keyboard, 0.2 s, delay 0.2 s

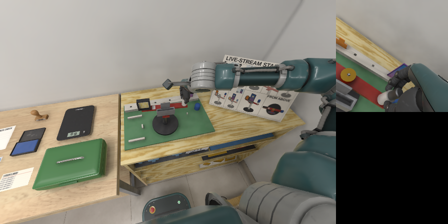R 77 423 390, 3 100 -1, -13 1 99, 15, tips 14 33 124, 24 63 125, 6 63 125, -10 43 56, -22 42 51. Base. Head -13 53. Camera 633, 0 80 60, 100 0 0

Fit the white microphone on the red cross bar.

> f4 s1 x15 thumb 1 -1 1 middle 0 1 0
